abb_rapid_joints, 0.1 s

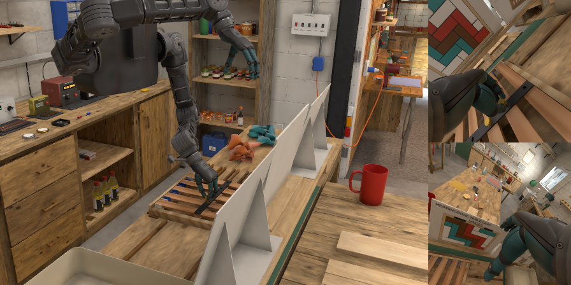R joints 121 17 -100 84 -95 77 -112, 592 9 590, 0 0 -100, 100 0 0, 96, tips 15 -12 123, 21 106 124, 4 106 125, -13 107 122. L joints 10 10 -51 98 -21 -78 55, 449 19 96, 2 10 -99, -100 -7 -3, 10, tips 15 -34 124, 24 -58 126, 7 -59 125, -11 -43 56. Torso joints 603. Base. Camera 1385 -1105 866, -59 73 -35, 77 63 2
T_ROB_R: MoveAbsJ [120.9,16.8,-100.4,84.2,-94.7,77.4,-111.5], vmax, fine, tool0;
T_ROB_R: g_MoveTo 96.0;
T_ROB_R: Set_thumb [15.0,-12.0,123.1];
T_ROB_R: Set_index [21.1,105.6,124.2];
T_ROB_R: Set_middle [4.0,106.3,125.3];
T_ROB_R: Set_ring [-12.5,106.7,121.6];
T_ROB_L: MoveAbsJ [9.8,9.7,-50.8,97.6,-21.2,-78.2,55.5], vmax, fine, tool0;
T_ROB_L: g_MoveTo 9.5;
T_ROB_L: Set_thumb [15.0,-34.3,124.0];
T_ROB_L: Set_index [23.8,-58.4,125.6];
T_ROB_L: Set_middle [6.5,-59.3,125.2];
T_ROB_L: Set_ring [-10.8,-43.0,55.8];
Set_torso [603.0];
Set_base [0.0,0.0,0.0];

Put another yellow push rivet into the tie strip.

T_ROB_L: MoveAbsJ [9.8,9.6,-50.8,97.0,-21.2,-77.8,55.7], vmax, fine, tool0;
T_ROB_L: g_MoveTo 0.0;
T_ROB_L: Set_thumb [16.2,-49.5,119.0];
T_ROB_L: Set_index [22.1,-49.6,122.6];
T_ROB_L: Set_middle [6.1,-51.2,121.9];
T_ROB_L: Set_ring [-10.3,-42.6,56.1];
Set_base [0.1,-0.2,0.0];
